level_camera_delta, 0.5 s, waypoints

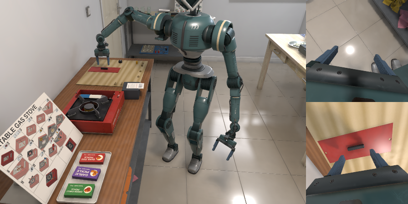R -416 748 1797, 0 100 1, 99 0 -11, 76. L 454 1150 1160, -41 84 -34, -61 2 79, 110. Base. Camera 1618, 0 53 85, 100 1 0

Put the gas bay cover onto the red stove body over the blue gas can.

R499501511500500500500 L500500500
